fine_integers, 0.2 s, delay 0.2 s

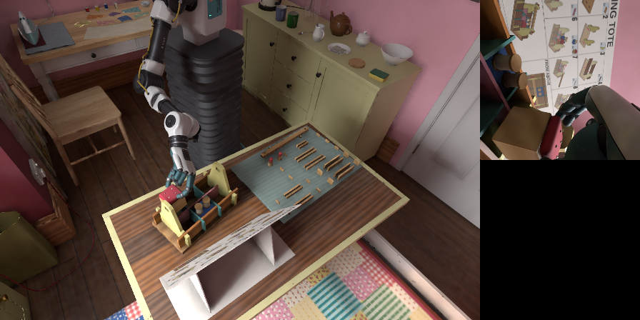R 488 -618 177, 5 -73 -68, 100 2 4, 52, tips 17 12 125, 20 79 126, 4 79 125, -10 40 66, -22 39 60. Base. Camera 1019 -919 966, -43 51 -74, 74 67 3
48769,-61811,17664,17204,17274,-6982,5172,1703,1198,12483,2042,7861,12600,432,7879,12540,-968,4002,6562,-2153,3911,5951,0,0,0

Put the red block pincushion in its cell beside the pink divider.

48847,-61758,16709,16979,17011,-7166,3678,1733,1924,12442,2013,7100,12509,435,7917,12606,-969,4003,6566,-2112,3917,5949,2,-6,0
